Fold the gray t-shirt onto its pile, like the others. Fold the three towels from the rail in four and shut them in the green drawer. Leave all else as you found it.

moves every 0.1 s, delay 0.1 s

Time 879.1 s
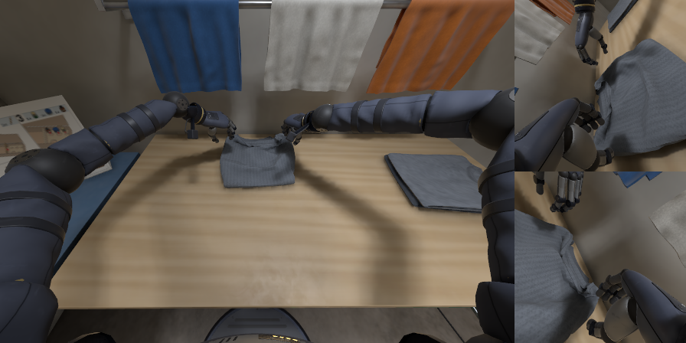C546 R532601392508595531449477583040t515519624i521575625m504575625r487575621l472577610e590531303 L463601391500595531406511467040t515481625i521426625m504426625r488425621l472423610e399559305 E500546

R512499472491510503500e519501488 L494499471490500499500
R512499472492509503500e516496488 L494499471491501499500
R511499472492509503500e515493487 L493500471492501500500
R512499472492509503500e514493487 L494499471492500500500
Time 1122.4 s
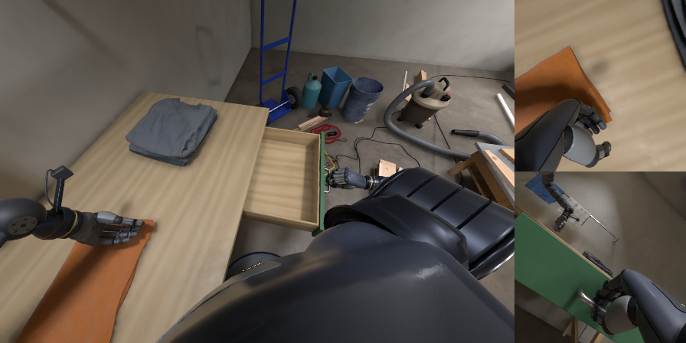C557 R577666338425564517438423514005t515537624i522556625m505557625r488558622l472553609e597611275 L410625284576564512565424490020t515470624i521436625m504435625r488435622l473433609e362556202 E472557

R506498497
R507499497
R507499497
R506499497
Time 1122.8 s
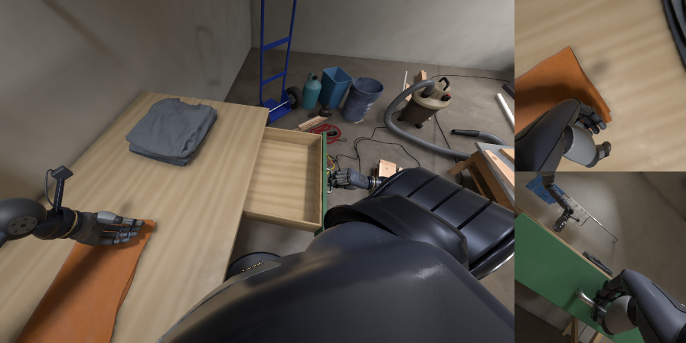C557 R580666337425564517438423514005t515537624i522556625m505557625r488558622l472553609e598610276 L410625284576564512565424490020t515470624i521436625m504435625r488435622l473433609e362556202 E472557

R506499497
R506499497
R506499497
R506499497
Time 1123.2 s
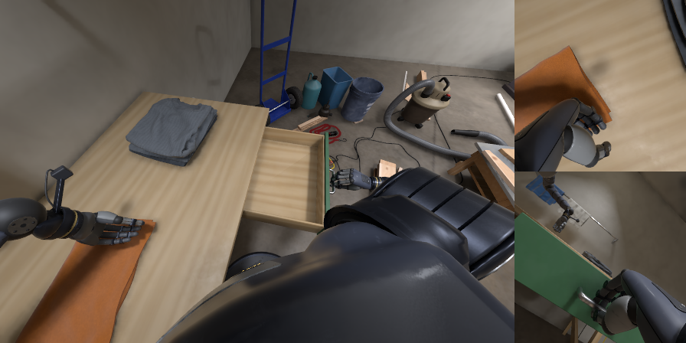C557 R582666337425564517438423514005t515537624i522556625m505557625r488558622l472553609e598610278 L410625284576564512565424490020t515470624i521436625m504435625r488435622l473433609e362556202 E472557

R506499497
R507499497
R507499497
R506499497
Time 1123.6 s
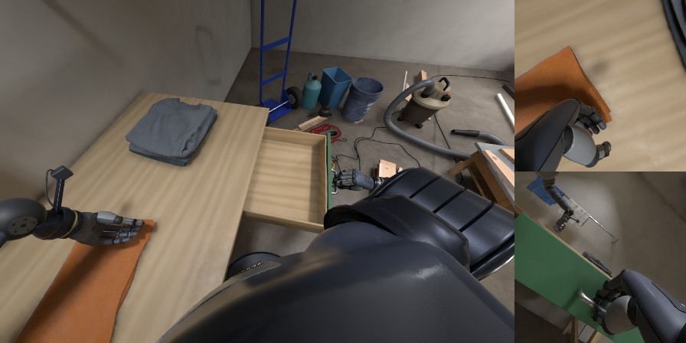C557 R584666336425564517437423514005t515537624i522556625m505557625r488558622l472553609e598609280 L410625284576564512565424490020t515470624i521436625m504435625r488435622l473433609e362556202 E472557

R506499497
R506499497
R505499498
R502499498
